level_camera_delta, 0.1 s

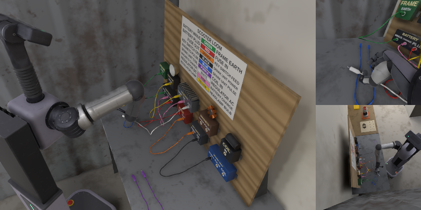R -181 1020 1119, -46 81 37, 55 -7 83, 12, tips 14 22 90, 14 57 91, 5 36 62, -8 34 56. Base. Camera 1062, 0 65 76, 100 0 0

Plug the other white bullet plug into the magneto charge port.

R500501500500500500501t500499500i499500500m500500500r500500500 B500500500
